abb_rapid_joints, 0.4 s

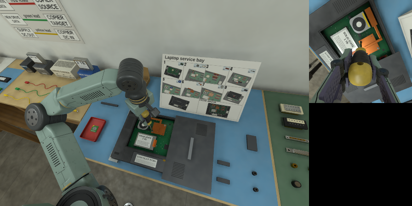R joints -54 109 57 117 57 108 46, 572 -60 1057, 2 0 -100, 87 -49 1, 31. Torso joints 618. Base. Camera 342 -226 1562, 50 25 -83, 28 -95 -12
MoveAbsJ [-54.5,109.3,57.3,116.8,57.5,107.6,45.8], vmax, fine, tool0;
g_MoveTo 30.6;
Set_torso [618.1];
Set_base [0.0,0.0,0.0];

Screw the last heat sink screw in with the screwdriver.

MoveAbsJ [-53.7,109.0,58.0,115.8,57.4,107.9,99.3], vmax, fine, tool0;
g_MoveTo 0.4;
Set_torso [617.3];
